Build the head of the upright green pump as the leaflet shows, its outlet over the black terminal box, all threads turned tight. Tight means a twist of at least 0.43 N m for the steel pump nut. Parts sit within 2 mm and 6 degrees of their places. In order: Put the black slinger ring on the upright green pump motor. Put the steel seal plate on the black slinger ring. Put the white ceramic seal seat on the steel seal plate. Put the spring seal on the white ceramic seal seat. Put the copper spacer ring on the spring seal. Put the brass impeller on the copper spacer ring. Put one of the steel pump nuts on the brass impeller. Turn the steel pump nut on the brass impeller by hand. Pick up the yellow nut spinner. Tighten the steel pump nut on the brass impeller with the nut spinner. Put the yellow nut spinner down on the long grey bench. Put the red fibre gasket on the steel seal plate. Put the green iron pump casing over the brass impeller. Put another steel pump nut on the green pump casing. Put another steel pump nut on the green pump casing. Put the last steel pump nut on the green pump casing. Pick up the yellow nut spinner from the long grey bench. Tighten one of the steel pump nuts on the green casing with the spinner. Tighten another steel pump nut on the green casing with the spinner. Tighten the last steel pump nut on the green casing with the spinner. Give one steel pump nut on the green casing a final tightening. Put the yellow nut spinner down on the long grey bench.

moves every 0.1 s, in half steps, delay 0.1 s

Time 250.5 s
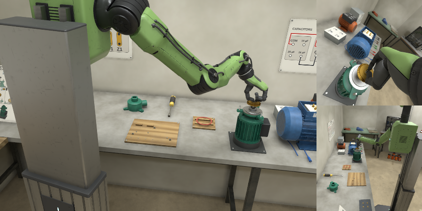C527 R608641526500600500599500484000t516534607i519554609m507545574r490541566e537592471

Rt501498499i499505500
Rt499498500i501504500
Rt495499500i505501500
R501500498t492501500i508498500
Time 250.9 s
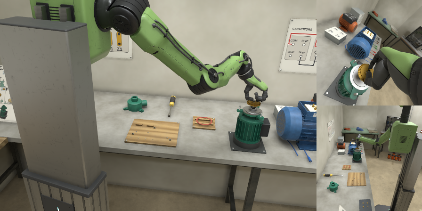C527 R608641527500600500599500484004t517532606i519559609m507545574r490541566e537592471

Rt491502500i507497500
Rt495503500i503496500
Rt500505500i499494499
Rt505507499i496493498
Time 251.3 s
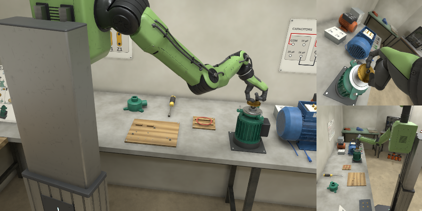C527 R608641526500600500599500484000t508535606i527555609m507545574r490541566e537592471

Rt506507498i496493497
Rt505504499
Rt505504498i497495497
Rt506504498
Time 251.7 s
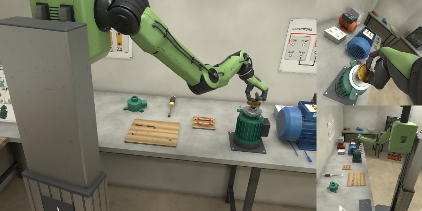C527 R608641526500600500599500484000t510537607i525553609m507545574r490541566e537592471

Ri496495497
Rt507504497
R497500503t507504497i497495497
Rt507504497i498496497
